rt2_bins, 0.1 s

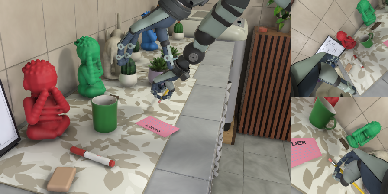R 594 -244 927, 1 -1 -100, 100 -8 1, 0, tips 15 30 90, 16 44 92, 5 38 54, -8 36 48. L 541 115 1169, 0 0 -100, -100 0 0, 81, tips 13 10 103, 18 -89 104, 3 -89 105, -11 -90 102. Camera 371 675 1343, 27 -88 -40, -95 -30 3

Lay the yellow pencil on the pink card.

0 125 135 129 128 128 143 255 128 128 128 128 128 128 128 128 128 128 128 128 128 128 128 128 128 128 0 128 128 128 128 128 128 128 128 128 128 128 128
